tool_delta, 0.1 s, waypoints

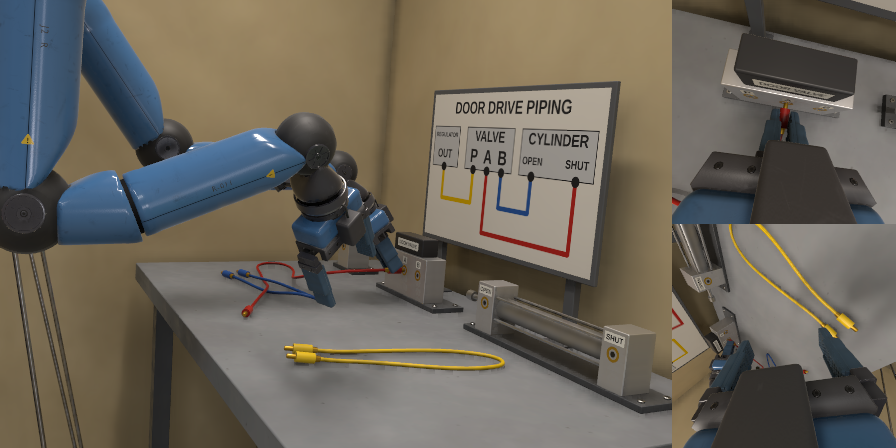R 26 190 982, 28 79 54, -52 60 -61, 94. L 127 246 1389, 54 81 25, 42 0 -91, 14. Base. Camera 321, 1 13 99, 100 -7 0

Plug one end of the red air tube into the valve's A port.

R501500501499500500500 L510500507499501501486 B500500500
